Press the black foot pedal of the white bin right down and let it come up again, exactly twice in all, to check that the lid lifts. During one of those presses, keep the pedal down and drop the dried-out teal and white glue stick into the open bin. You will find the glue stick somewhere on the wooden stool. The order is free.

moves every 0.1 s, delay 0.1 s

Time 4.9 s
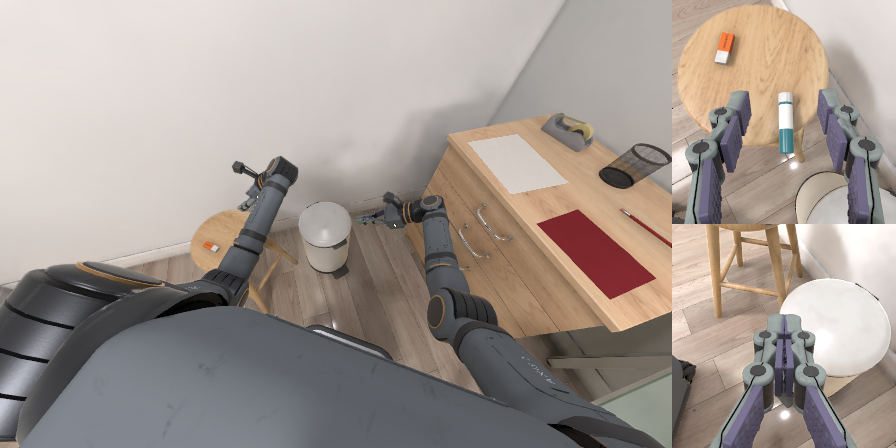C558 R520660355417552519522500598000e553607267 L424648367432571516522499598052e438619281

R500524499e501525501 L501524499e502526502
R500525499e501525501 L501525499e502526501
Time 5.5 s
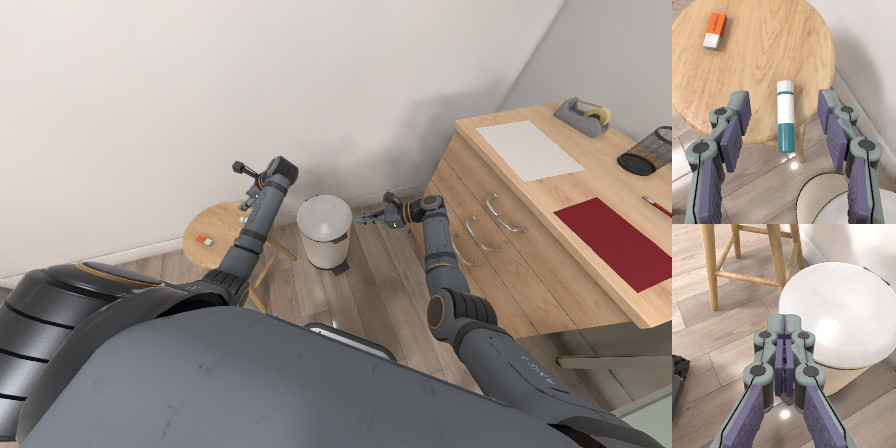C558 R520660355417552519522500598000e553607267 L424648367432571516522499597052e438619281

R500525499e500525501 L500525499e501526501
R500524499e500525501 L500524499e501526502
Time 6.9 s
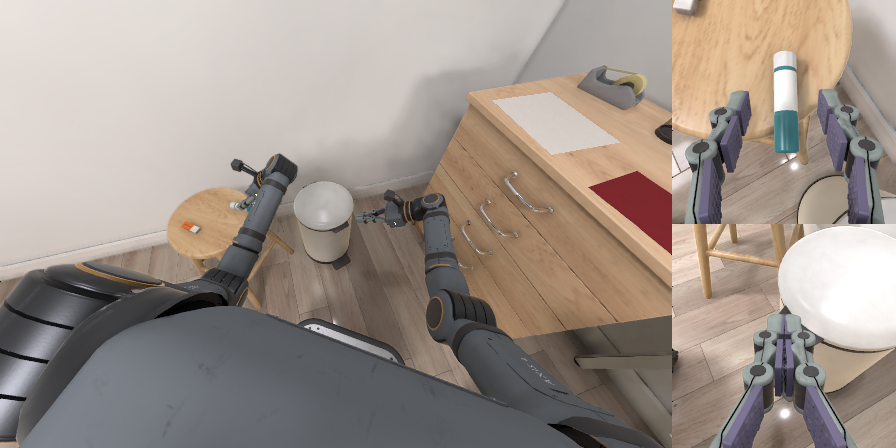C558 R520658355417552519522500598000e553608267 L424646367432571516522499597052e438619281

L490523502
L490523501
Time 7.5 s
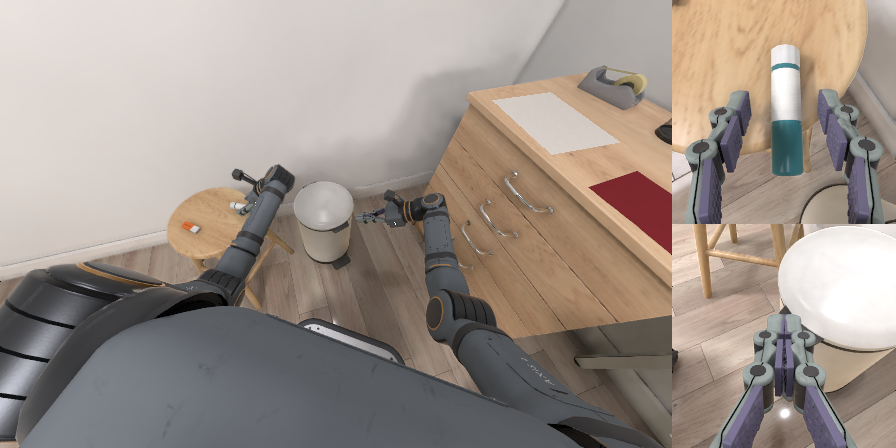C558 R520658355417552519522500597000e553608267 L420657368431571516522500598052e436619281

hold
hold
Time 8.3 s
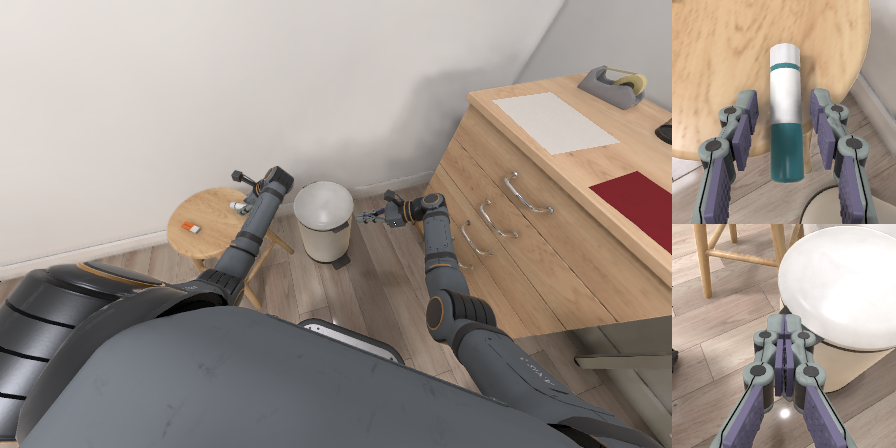C558 R520658355417552519522500597000e553608267 L419658368431571516522500598035e436619281

hold
hold
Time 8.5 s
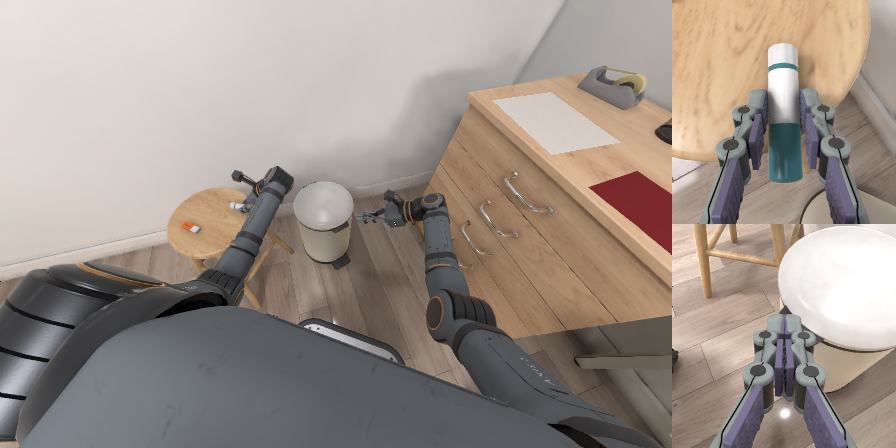C558 R520658355417552519522500597000e553608267 L419658368431571516522500598024e436619281

hold
L501495499
L501489499
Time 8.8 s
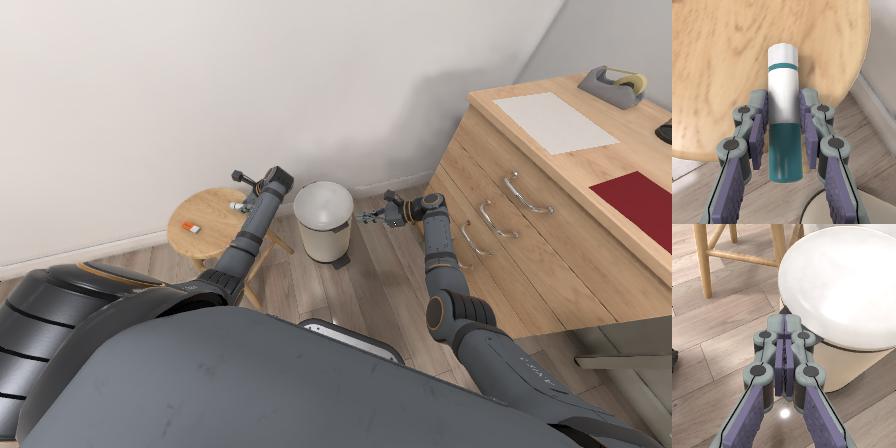C558 R520658355417552519522500597000e553608267 L419658368431571516522500598024e436619281

L504479500500505500500
L508469501501513500500
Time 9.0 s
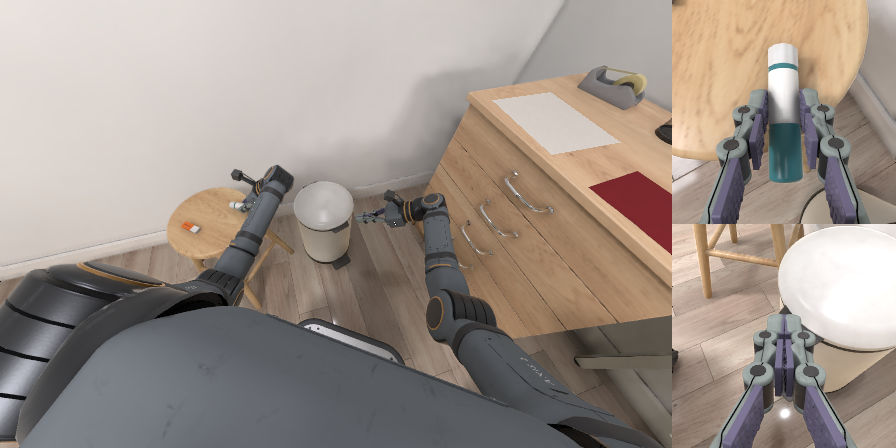C558 R520658355417552519522500598000e553608267 L420655368431571516523500597024e435619281

L515467503501524500500
L524475505501532500500
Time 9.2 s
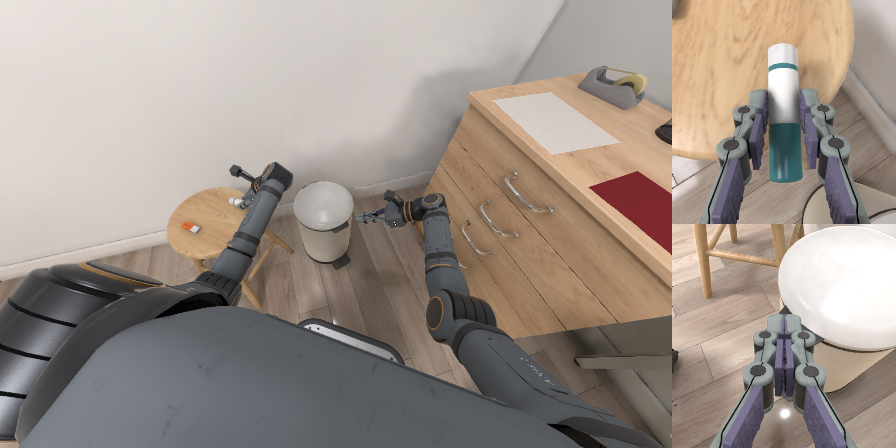C558 R520658355417552519522500598000e553608267 L421651368433571522531499595024e435619279

L531493507501538500500
L537513507502540500500
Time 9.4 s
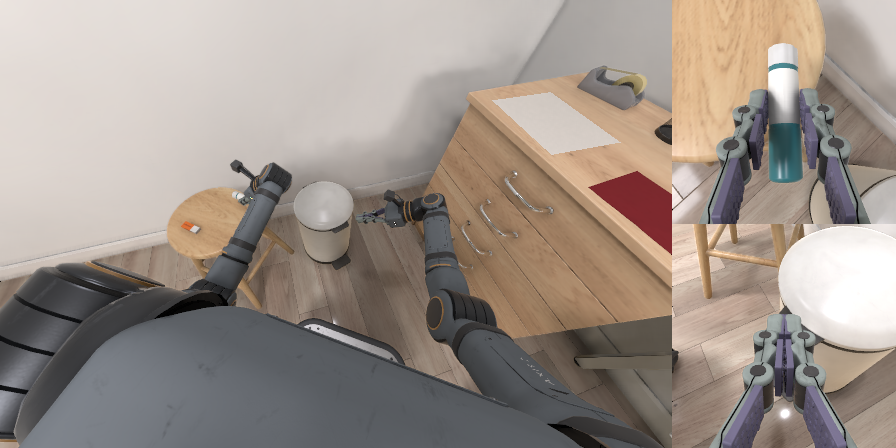C558 R520658355417552519522500598000e553608267 L425647369439571535549499587024e432620276

L540532507502541499500
L541548506502541499500
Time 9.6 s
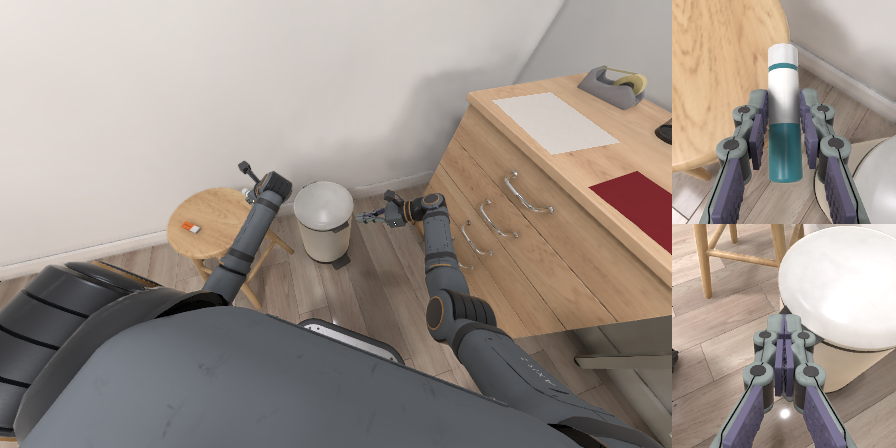C558 R520658355417552519522500598000e553608267 L431649371448570549568499574024e431621270

L537556505501538499500
L531557503501533499500
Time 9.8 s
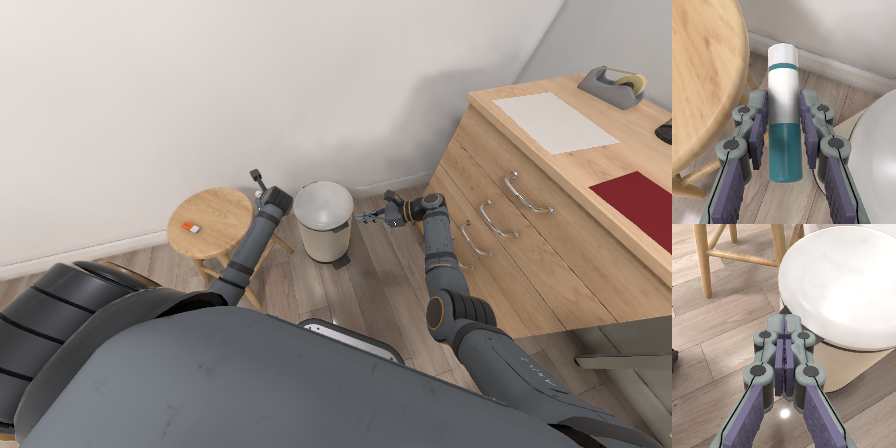C558 R520658355417552519522500598000e553608267 L439660372464570562586498551024e431623261

L523548501501525498500
L515535500501517498500
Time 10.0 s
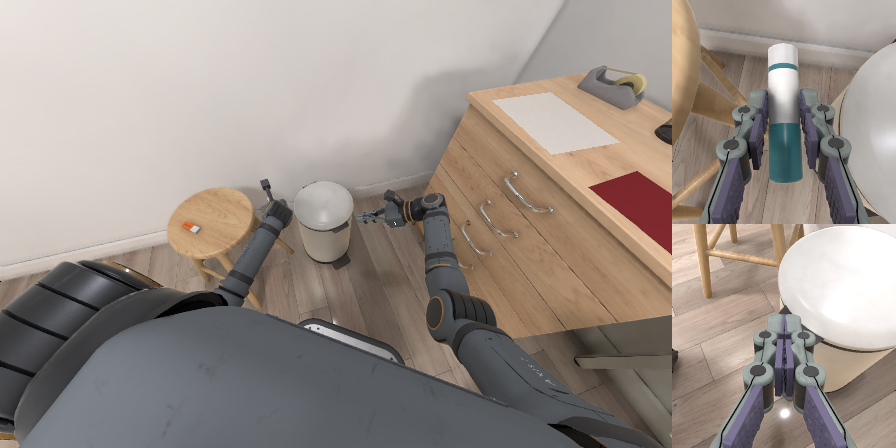C558 R520658355417552519522500597000e553608267 L444669373475570567593498537024e431623258

L509522499500510499500
L504511499500505499500
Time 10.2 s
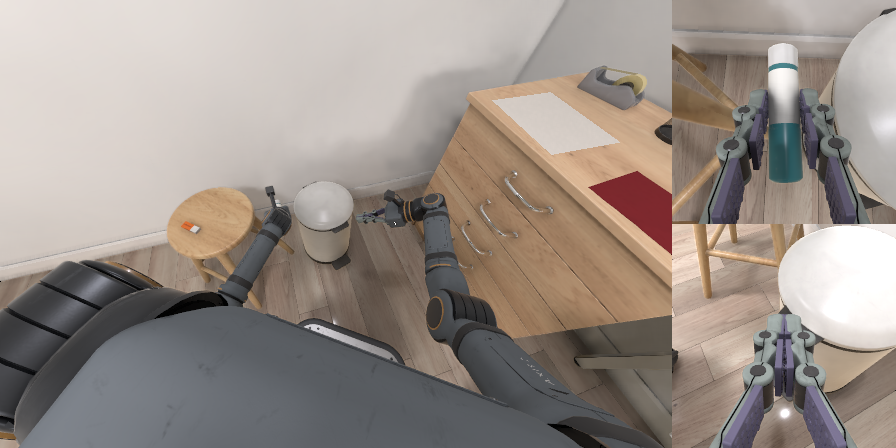C558 R520658355417552519522500597000e553608267 L445673373480570569595497531024e431623257

hold
hold
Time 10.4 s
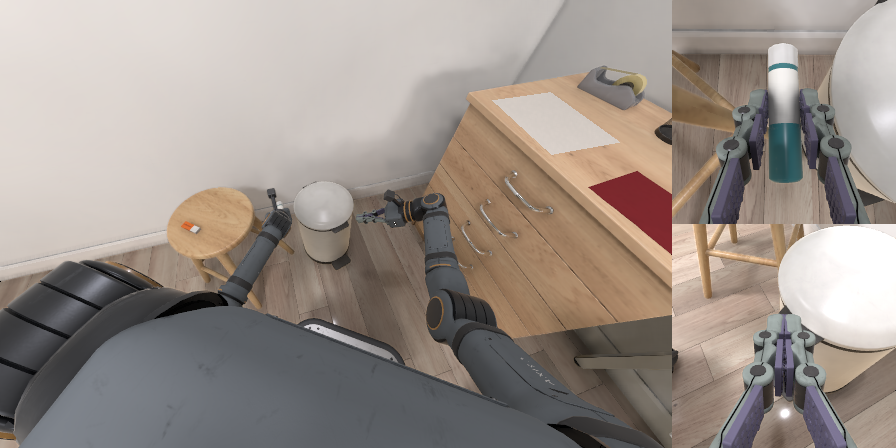C558 R520658355417552519522500597000e553608267 L446675373482570569596496528024e430623257

hold
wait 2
R500500499
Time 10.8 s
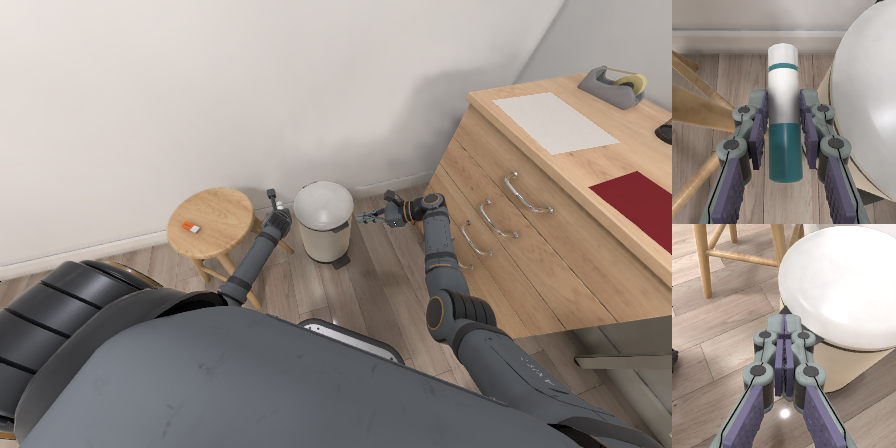C558 R520658355417552519522500598000e553608267 L446675373482570569596496528024e430623257

R500502499e501503501 Le500503501
R501504499e501505501
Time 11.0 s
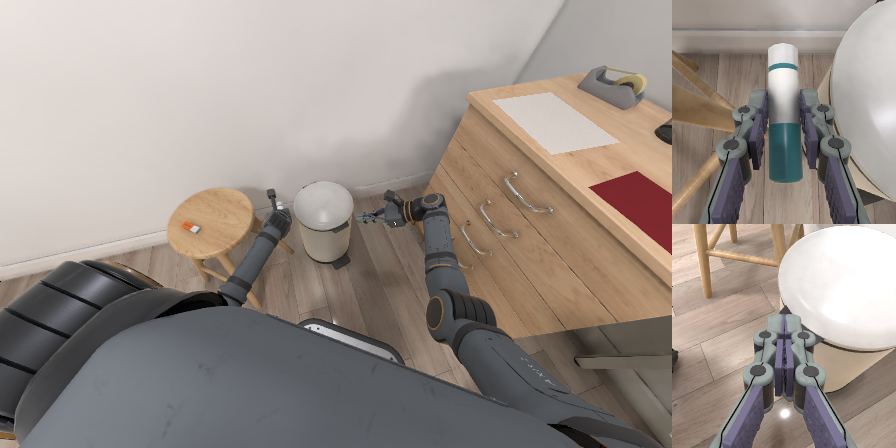C558 R520658355417552519522500598000e553608267 L446675373482570569596496528024e430623257

R501506499e501507501
R501507499e501508501 Le498508501
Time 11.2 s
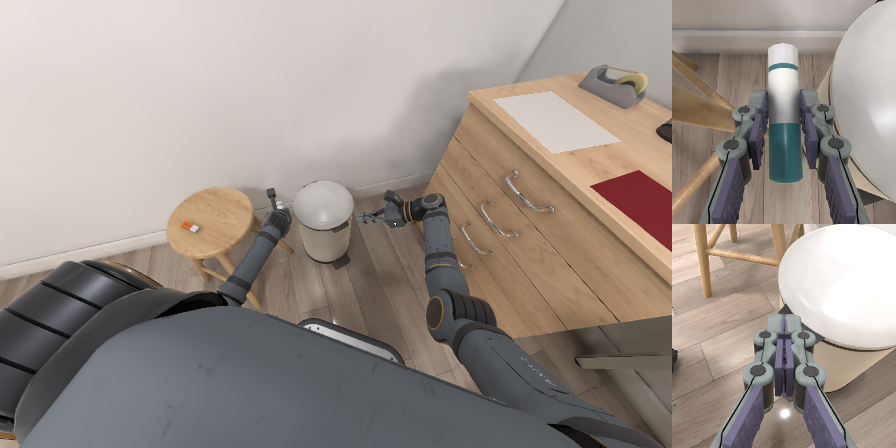C558 R520658355417552519522500598000e553607267 L446674373482570569596496528024e430622257

R500509499e500509501 Le497509501
R500510499e500511501 Le497511501
